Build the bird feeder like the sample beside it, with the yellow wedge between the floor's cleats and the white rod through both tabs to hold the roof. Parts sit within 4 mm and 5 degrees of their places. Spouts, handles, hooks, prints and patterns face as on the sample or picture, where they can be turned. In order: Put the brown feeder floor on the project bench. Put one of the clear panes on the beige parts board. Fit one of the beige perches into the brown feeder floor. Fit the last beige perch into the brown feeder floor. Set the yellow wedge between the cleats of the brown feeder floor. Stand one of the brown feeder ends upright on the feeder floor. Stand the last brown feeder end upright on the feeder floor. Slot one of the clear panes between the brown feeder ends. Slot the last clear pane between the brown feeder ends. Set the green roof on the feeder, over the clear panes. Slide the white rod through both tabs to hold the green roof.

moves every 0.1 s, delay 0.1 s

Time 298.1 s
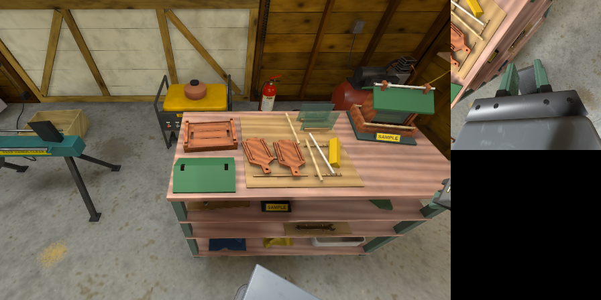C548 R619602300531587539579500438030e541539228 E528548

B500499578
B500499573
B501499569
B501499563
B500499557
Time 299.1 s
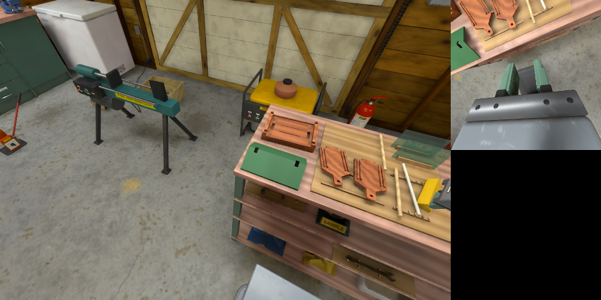C548 R619602300531587539579500438030e541539228 E528548

R501500500 B500499511
hold
R501500500
hold
hold
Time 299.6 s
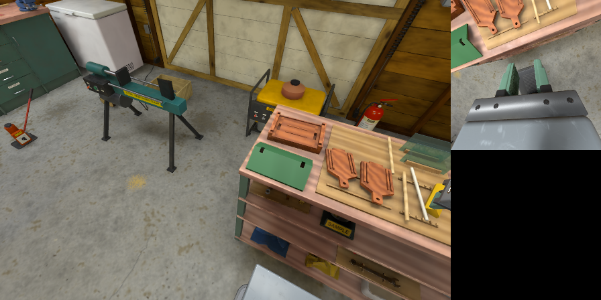C548 R619602300531587539579500438030e541539228 E528548

hold
hold
B503500500
B513500500
B527500501
B541500506
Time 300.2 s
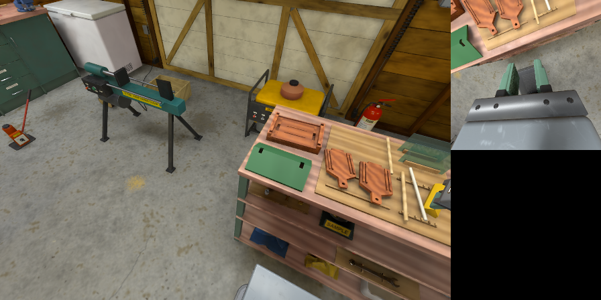C548 R619602300531586539579500438030e541539229 E528548

B551501510
B559502510
B562502509
B561502506
B558502504
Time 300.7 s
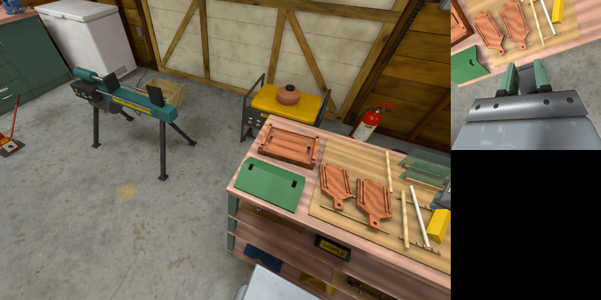C548 R619602300531587539579500438030e541539228 E528548

B550502503
B539502501
B525502500
hold
hold
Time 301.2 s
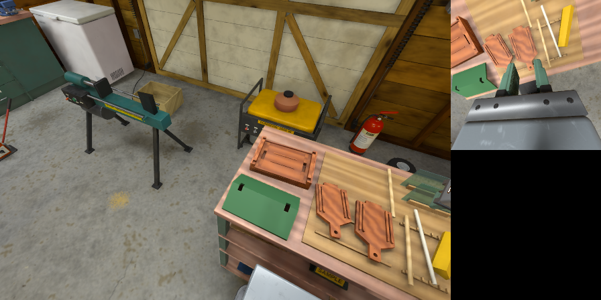C548 R619603300531587539579500438030e541539228 E528548

hold
hold
hold
hold
hold
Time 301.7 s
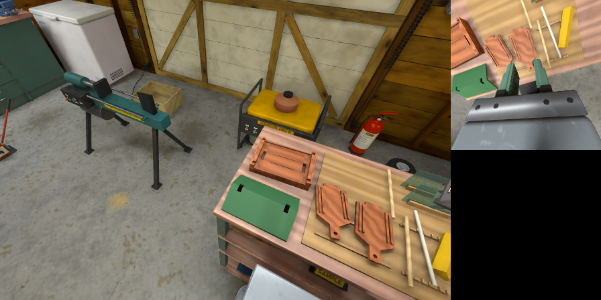C548 R619602300531587539579500438030e541539228 E528548

hold
B500500500 E498500
E482500
E452500
E418500
